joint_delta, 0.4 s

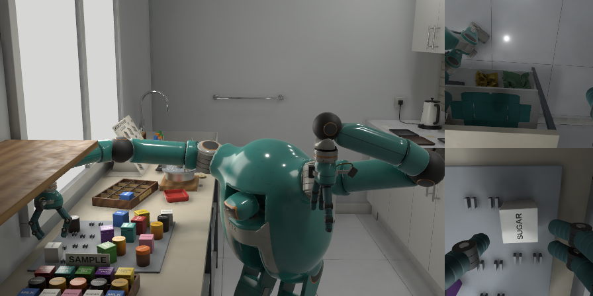R joints 99 69 -76 55 -81 91 -125, 601 -431 101, -1 2 -100, 68 -73 -2, 56, tips 0 -37 146, 12 36 146, -12 36 147. L joints 127 117 -71 129 -53 110 88, 267 359 272, -1 0 -100, 76 65 0, 126, tips 0 75 145, 12 -74 147, -12 -74 147. Torso joints 441. Base. Camera 1322 937 722, -73 -64 -23, -66 75 0

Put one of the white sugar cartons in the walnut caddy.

R479496500504498477501501t500500500i500500500m500500500 B500500500
